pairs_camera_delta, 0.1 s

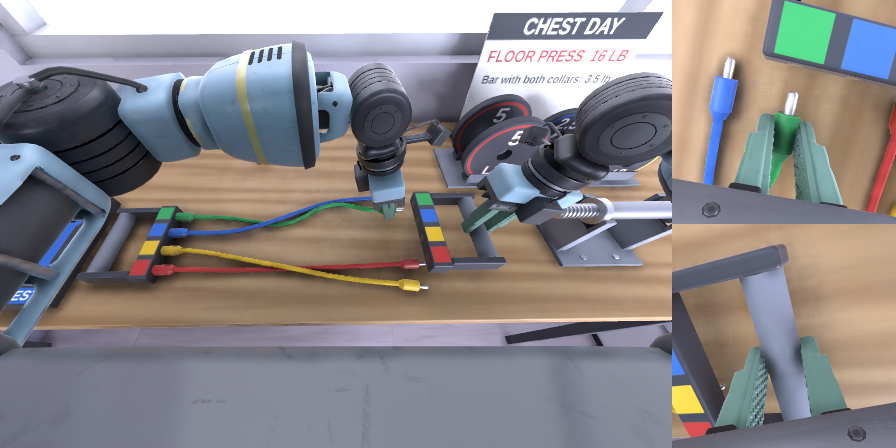R 254 3 400, -20 53 83, 98 9 17, 26. L 101 -31 436, 26 52 81, 2 84 -54, 16. Base. Head 0 57. Camera 393, 0 -54 -84

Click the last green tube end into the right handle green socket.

R: position x=+0 y=+0 z=-1 rotation rx=+0.0 ry=-0.2 rz=+0.1 grip=-25 | L: position x=+1 y=-11 z=-12 rotation rx=+0.0 ry=-0.4 rz=+0.3 grip=-16 | base forward=+0 left=+0 turn_left=+0.0 | head pan=-0.1 tilt=-0.1
